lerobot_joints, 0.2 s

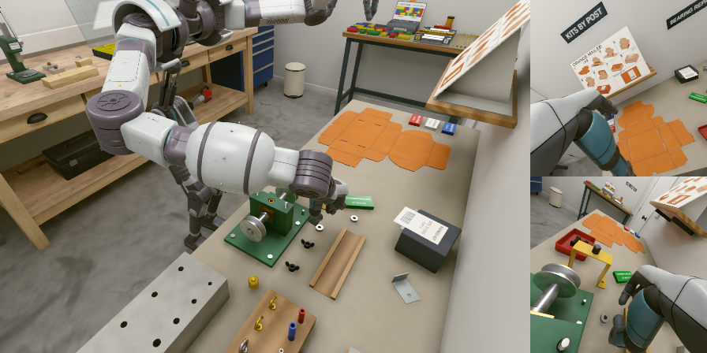R joints 97 59 -80 72 116 -64 -63, 792 -425 62, 0 0 -100, 40 91 0, 11, tips 24 35 133, 26 79 135, 9 54 93. L joints 110 43 -48 115 68 -112 57, 659 164 462, 0 0 -100, -100 0 0, 119, tips 22 14 152, 30 -130 154, 6 -130 154. Torso joints 480. Base. Camera 875 -1007 656, -32 71 -63, 91 42 0
{"right_j1.pos": 97.2, "right_j2.pos": 58.8, "right_j3.pos": -80.2, "right_j4.pos": 72.0, "right_j5.pos": 116.0, "right_j6.pos": -63.7, "right_j7.pos": -62.7, "right_grip.pos": 9, "right_thumb_x.pos": 24.2, "right_thumb_y.pos": 34.9, "right_thumb_z.pos": 133.0, "right_index_x.pos": 26.1, "right_index_y.pos": 78.7, "right_index_z.pos": 135.0, "right_middle_x.pos": 9.0, "right_middle_y.pos": 54.1, "right_middle_z.pos": 92.5, "left_j1.pos": 110.0, "left_j2.pos": 42.6, "left_j3.pos": -47.9, "left_j4.pos": 114.6, "left_j5.pos": 67.9, "left_j6.pos": -111.5, "left_j7.pos": 57.1, "left_grip.pos": 100, "left_thumb_x.pos": 21.5, "left_thumb_y.pos": 13.6, "left_thumb_z.pos": 151.9, "left_index_x.pos": 29.9, "left_index_y.pos": -129.6, "left_index_z.pos": 153.6, "left_middle_x.pos": 5.8, "left_middle_y.pos": -130.1, "left_middle_z.pos": 154.5, "t1.pos": 479.7, "forward.pos": 0.0, "left.pos": 0.0, "turn_left.pos": 0.0}

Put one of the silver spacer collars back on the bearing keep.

{"right_j1.pos": 96.0, "right_j2.pos": 58.4, "right_j3.pos": -80.1, "right_j4.pos": 71.6, "right_j5.pos": 115.6, "right_j6.pos": -62.8, "right_j7.pos": -63.3, "right_grip.pos": 9, "right_thumb_x.pos": 24.4, "right_thumb_y.pos": 36.7, "right_thumb_z.pos": 133.7, "right_index_x.pos": 25.9, "right_index_y.pos": 79.4, "right_index_z.pos": 135.2, "right_middle_x.pos": 9.2, "right_middle_y.pos": 54.2, "right_middle_z.pos": 92.8, "left_j1.pos": 110.0, "left_j2.pos": 42.6, "left_j3.pos": -47.9, "left_j4.pos": 114.6, "left_j5.pos": 67.9, "left_j6.pos": -111.5, "left_j7.pos": 57.1, "left_grip.pos": 100, "left_thumb_x.pos": 21.5, "left_thumb_y.pos": 13.6, "left_thumb_z.pos": 151.9, "left_index_x.pos": 29.9, "left_index_y.pos": -129.6, "left_index_z.pos": 153.6, "left_middle_x.pos": 5.8, "left_middle_y.pos": -130.1, "left_middle_z.pos": 154.5, "t1.pos": 479.8, "forward.pos": -0.1, "left.pos": 0.1, "turn_left.pos": 0.0}
